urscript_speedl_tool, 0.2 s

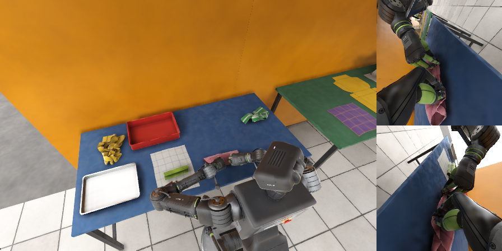R 283 1082 626, -15 88 46, -98 -7 -19, 0, tips 15 39 125, 23 48 125, 4 48 126, -12 47 122, -28 48 109. L 174 1080 601, -14 86 50, -92 7 -38, 0, tips 15 -39 125, 22 -51 126, 2 -46 125, -12 -46 121, -28 -49 109. Base. Camera 1909, -1 74 67, 100 2 0

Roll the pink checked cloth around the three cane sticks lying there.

speedl(in_tool([-0.001, -0.010, 0.001, 0.00, 0.00, 0.00]), a=5) # right
rq_move(255) # right
set_thumb([-0.002, -0.032, 0.016]) # right
set_index([0.004, 0.023, 0.012]) # right
set_middle([-0.003, 0.019, 0.007]) # right
set_ring([-0.002, 0.014, 0.002]) # right
set_little([-0.003, 0.015, 0.002]) # right
speedl(in_tool([0.001, 0.011, 0.005, 0.00, 0.00, 0.00]), a=5) # left
rq_move(255) # left
set_thumb([-0.004, 0.028, 0.016]) # left
set_index([0.004, -0.022, 0.011]) # left
set_middle([-0.003, -0.020, 0.005]) # left
set_ring([-0.002, -0.017, 0.003]) # left
set_little([-0.005, -0.014, 0.002]) # left
set_base([0.000, 0.000, 0.00])
